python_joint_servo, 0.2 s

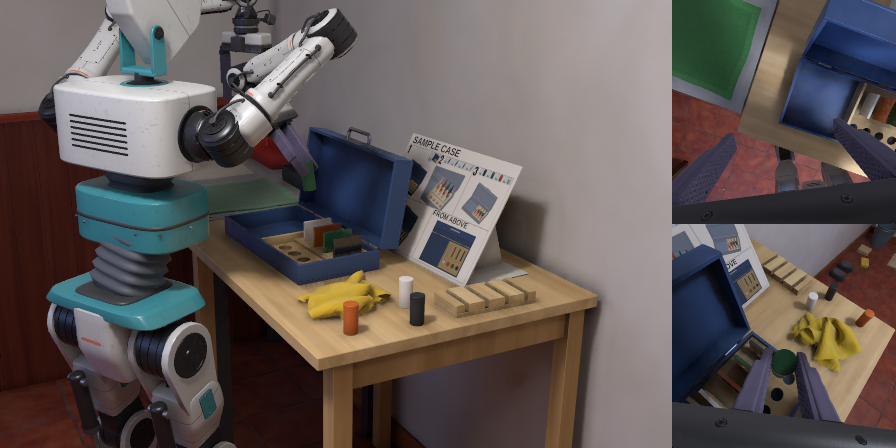R joints 133 23 -116 124 -65 106 -9, 327 -238 251, 6 -66 -75, -100 -7 -1, 30. L joints 131 11 -113 63 -49 98 -133, 503 75 357, 0 0 -100, 0 -100 0, 128. Torso joints 395. Base. Camera -1256 -1378 744, 79 53 -31, 56 -83 0
right.servo_j([2.313, 0.396, -2.020, 2.160, -1.142, 1.850, -0.150])
right.gripper.move(0.030)
left.servo_j([2.278, 0.184, -1.966, 1.094, -0.854, 1.702, -2.325])
left.gripper.move(0.128)
torso.move(0.395)
base.move(0.000, 0.000, 0.000)

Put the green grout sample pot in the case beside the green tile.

right.servo_j([2.236, 0.331, -2.045, 2.159, -1.167, 1.779, -0.064])
right.gripper.move(0.020)
left.servo_j([2.277, 0.184, -1.966, 1.096, -0.854, 1.701, -2.324])
